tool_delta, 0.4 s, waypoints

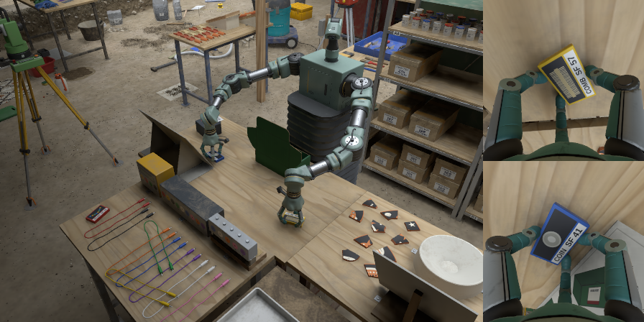R -204 1232 1704, 0 100 0, -75 0 -66, 56, tips 0 -47 146, 24 20 145, -23 19 144. L 177 1232 1205, 0 100 0, 40 0 91, 58, tips 0 45 147, 26 -21 145, -25 -21 145. Base. Camera 2030, -2 60 80, 100 4 0

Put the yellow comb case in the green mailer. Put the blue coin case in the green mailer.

R499483444500500489485t500521496i489487495m510488495 L495515446500500507485t500478495i489513496m509513495
